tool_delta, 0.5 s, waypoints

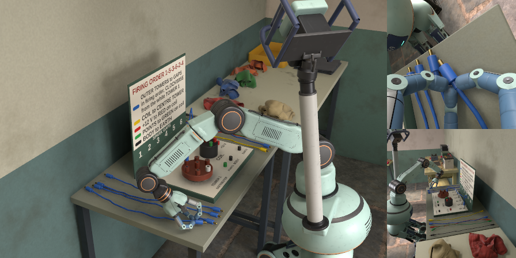R 11 1026 1237, 66 75 5, -74 67 -5, 8, tips 0 -13 131, 14 6 132, -7 3 133. Base. Camera 1048, 0 47 89, 100 0 0

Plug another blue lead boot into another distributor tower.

R500495495500500500492t500505497i490496495m509496493 B500500500
